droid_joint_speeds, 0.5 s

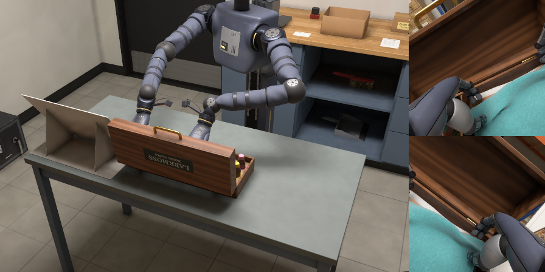R joints 78 -11 -88 32 -110 38 -159, 718 138 874, 7 12 -99, 87 48 12, 30, tips 15 24 125, 24 70 125, 6 69 125, -10 40 66, -21 39 60. L joints 70 57 -85 102 33 -64 92, 618 308 874, 19 -10 -98, -86 -49 -12, 30, tips 15 -25 124, 24 -69 125, 6 -70 125, -10 -40 66, -22 -39 59. Torso joints 671. Base. Camera 1451 1393 1885, -53 -64 -56, -76 65 -1

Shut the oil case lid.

[0.07, 0.06, -0.01, 0.13, -0.02, 0.07, 0.09, 0.69, 0.000, 0.000, 0.000, 0.000, 0.000, 0.000, 0.000, 0.000, 0.000, 0.000, 0.000, 0.000, 0.000, 0.000, 0.000, 0.05, 0.03, 0.04, 0.06, 0.07, -0.07, -0.05, 0.68, 0.000, 0.000, 0.000, 0.000, 0.000, 0.000, 0.000, 0.000, 0.000, 0.000, 0.000, 0.000, 0.000, 0.000, 0.000, 0.000, 0.000, 0.000, 0.000]
